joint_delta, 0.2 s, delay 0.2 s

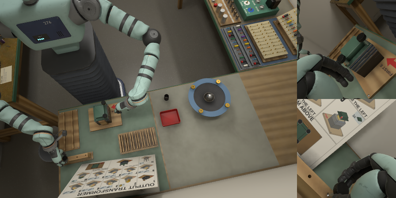R joints 69 27 -85 61 58 -56 86, 606 -93 101, 0 0 -100, 100 0 0, 18, tips 13 23 104, 20 53 105, 6 55 105. L joints 38 62 -45 90 128 -78 -47, 432 265 161, 0 0 -100, -1 100 0, 30, tips 13 -18 104, 20 -60 105, 5 -61 105. Torso joints 382. Base. Camera 780 392 1097, -38 1 -93, 20 98 -7

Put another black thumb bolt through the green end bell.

R533543523584543427523485t501513496i499494498m499493497 L500500500500500500500501t500500500i500500500m500500500 B500500500
